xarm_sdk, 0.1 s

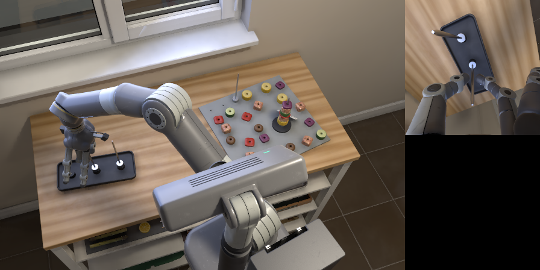R 628 312 981, 0 0 -100, -74 67 0, 12, tips 0 -19 176, 30 123 159, 0 17 178, -30 125 157. Base. Camera -228 314 2266, 48 -26 -84, -48 -88 0
arm.set_servo_cartesian([628.2, 312.1, 980.6, -180.0, 0.0, -132.4])
arm.set_gripper_position(67)
arm.move_thumb(0.0, -18.7, 175.6)
arm.move_index(30.3, 122.7, 158.8)
arm.move_middle(0.0, 16.6, 178.4)
arm.move_ring(-30.3, 124.6, 156.7)
base.move(0.0, 0.0, 0.0)

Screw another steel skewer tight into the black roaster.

arm.set_servo_cartesian([628.3, 312.3, 980.5, -180.0, 0.0, -106.4])
arm.set_gripper_position(12)
arm.move_thumb(0.0, -14.7, 175.6)
arm.move_index(30.3, 124.9, 156.8)
arm.move_middle(0.0, 10.6, 178.4)
arm.move_ring(-30.3, 124.7, 156.7)
